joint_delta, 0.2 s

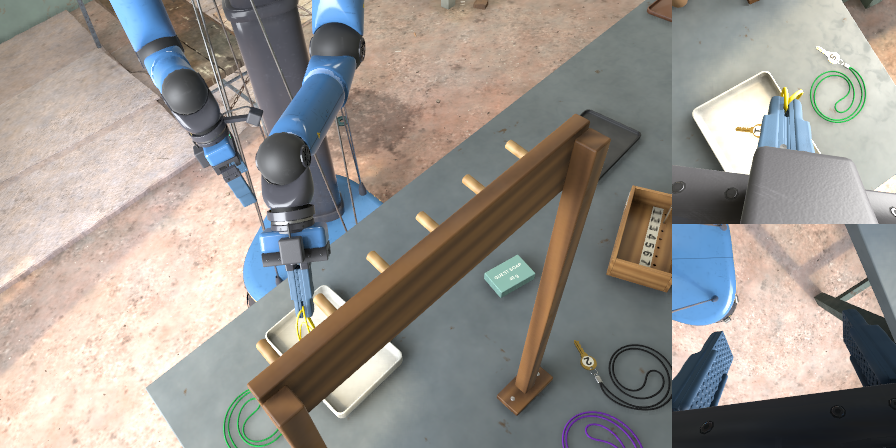R joints -18 -11 125 8 -105 101, 368 -95 981, 12 17 -98, 98 15 15, 94. L joints -22 28 77 -11 -64 16, 712 -3 1047, 67 -9 -74, -13 -99 0, 2. Torso joints 801. Base. Camera 1157 87 1792, -62 -2 -79, 16 98 -15

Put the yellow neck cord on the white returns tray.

L531523401521563479498 B500500500
